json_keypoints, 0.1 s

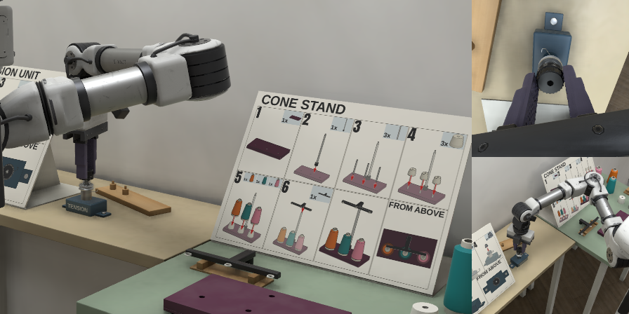R 642 152 86, 0 1 -100, -95 -31 0, 29. Camera -497 -917 479, 83 52 -23, 54 -84 4
{"arm": {"points": [641.8, 150.6, 206.0, 665.2, 159.1, 86.0, 618.8, 143.9, 85.9]}}

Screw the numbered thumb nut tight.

{"arm": {"points": [641.9, 150.4, 206.0, 665.9, 173.0, 86.3, 620.2, 128.6, 85.7]}}
